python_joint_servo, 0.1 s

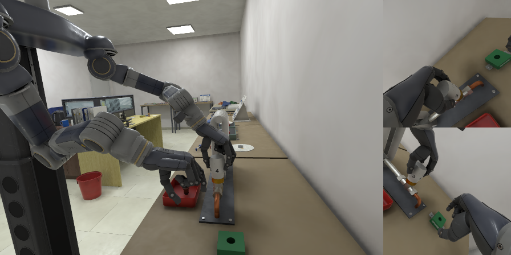R joints -87 27 104 110 11 -60 -52, 489 -134 136, 31 5 -95, 89 32 31, 32, tips 15 14 124, 15 79 125, 6 44 74, -10 40 66, -21 39 59. L joints 27 66 -96 89 31 -66 67, 542 50 133, 1 0 -100, -99 10 -1, 39, tips 13 -18 124, 23 -72 125, 5 -72 124, -10 -43 56, -22 -42 51. Torso joints 714. Base. Camera 588 -560 375, -19 96 -19, 98 19 -6
right.servo_j([-1.523, 0.477, 1.820, 1.923, 0.201, -1.056, -0.902])
right.gripper.move(0.032)
right.move_thumb(0.015, 0.014, 0.124)
right.move_index(0.015, 0.079, 0.125)
right.move_middle(0.006, 0.044, 0.074)
right.move_ring(-0.010, 0.040, 0.066)
right.move_little(-0.021, 0.039, 0.059)
left.servo_j([0.477, 1.149, -1.681, 1.548, 0.547, -1.150, 1.178])
left.gripper.move(0.039)
left.move_thumb(0.013, -0.018, 0.124)
left.move_index(0.023, -0.072, 0.125)
left.move_middle(0.005, -0.072, 0.124)
left.move_ring(-0.010, -0.043, 0.056)
left.move_little(-0.022, -0.042, 0.051)
torso.move(0.714)
base.move(0.000, 0.000, 0.000)

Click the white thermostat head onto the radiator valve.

right.servo_j([-1.520, 0.477, 1.817, 1.926, 0.199, -1.059, -0.901])
left.servo_j([0.476, 1.153, -1.675, 1.554, 0.559, -1.162, 1.171])
left.gripper.move(0.024)
left.move_thumb(0.019, -0.061, 0.108)
left.move_index(0.021, -0.051, 0.119)
left.move_middle(0.005, -0.054, 0.118)
left.move_ring(-0.011, -0.042, 0.056)
left.move_little(-0.021, -0.041, 0.052)
